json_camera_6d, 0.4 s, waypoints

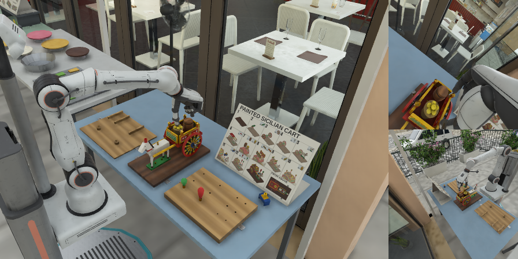R -42 -54 1498, -3 80 59, 67 -43 61, 51, tips 22 17 177, 22 116 178, 9 62 105, -14 57 94, -30 56 85. Base. Camera 1048, 3 -81 -59
{"arm": {"position": [-0.042, -0.054, 1.498], "rotation": [-0.742, -0.415, 0.527, 0.670, -0.427, 0.607], "gripper": 0.051, "thumb": [0.022, 0.017, 0.177], "index": [0.022, 0.116, 0.178], "middle": [0.009, 0.062, 0.105], "ring": [-0.014, 0.057, 0.094], "little": [-0.030, 0.056, 0.085]}, "base": [0.000, 0.000, 0.000]}

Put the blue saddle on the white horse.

{"arm": {"position": [-0.041, -0.054, 1.497], "rotation": [-0.742, -0.416, 0.525, 0.670, -0.428, 0.607], "gripper": 0.051, "thumb": [0.022, 0.017, 0.177], "index": [0.022, 0.116, 0.178], "middle": [0.009, 0.062, 0.105], "ring": [-0.014, 0.057, 0.094], "little": [-0.030, 0.056, 0.084]}, "base": [-0.007, -0.108, 0.058]}
